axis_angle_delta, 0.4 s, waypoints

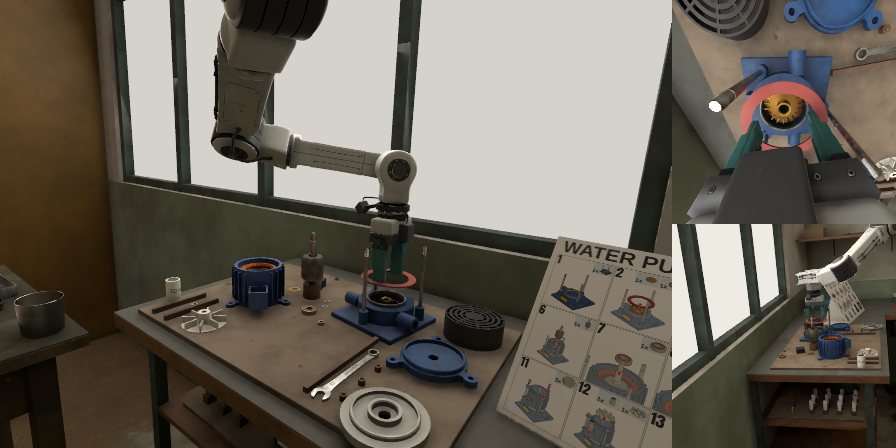R 663 122 118, 0 0 -100, -95 -30 1, 66. Base. Camera 114 -444 378, 57 80 -20, 82 -58 4

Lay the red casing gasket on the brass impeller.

position: -0.1 0.0 -3.1; rotation: 0.16 -0.99 -0.05 0.2; gripper: 6.7
base: 0.0 0.0 0.0
